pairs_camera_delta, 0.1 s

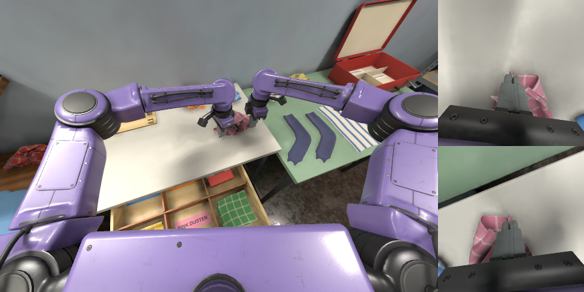R 150 -102 658, 0 52 85, 17 84 -52, 2. L 12 -57 630, 0 52 85, -48 -75 46, 2. Base. Camera 649, 0 -53 -85

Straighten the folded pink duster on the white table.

R: position x=+7 y=+0 z=-29 rotation rx=+0.0 ry=-1.3 rz=-2.1 grip=-1 | L: position x=-3 y=+2 z=-30 rotation rx=-0.5 ry=+1.0 rz=+1.7 grip=-2
